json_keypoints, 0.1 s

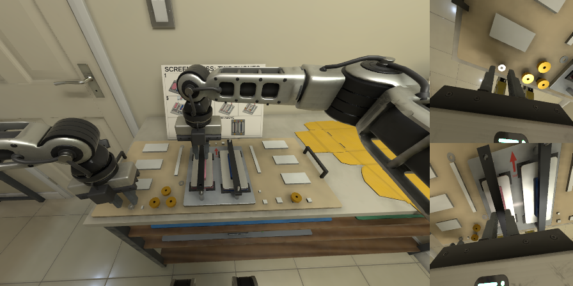R 425 29 918, 0 0 -100, 1 -100 0, 17. L 312 225 867, 0 0 -100, 18 -98 1, 28. Base. Camera 124 -2 1231, 75 -2 -66, -3 -100 0
{"right": {"points": [425.1, 29.0, 1038.1, 425.0, 48.0, 918.1, 425.2, 10.6, 918.0]}, "left": {"points": [311.1, 225.3, 987.1, 315.8, 201.3, 867.2, 307.2, 248.1, 866.9]}, "base": [0.0, 0.0, 0.000]}

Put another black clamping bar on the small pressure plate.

{"right": {"points": [425.0, 29.3, 1035.1, 425.0, 45.5, 915.1, 425.2, 13.1, 915.1]}, "left": {"points": [311.2, 225.2, 987.3, 315.9, 201.2, 867.4, 307.3, 248.0, 867.2]}, "base": [-0.1, 0.0, 0.000]}
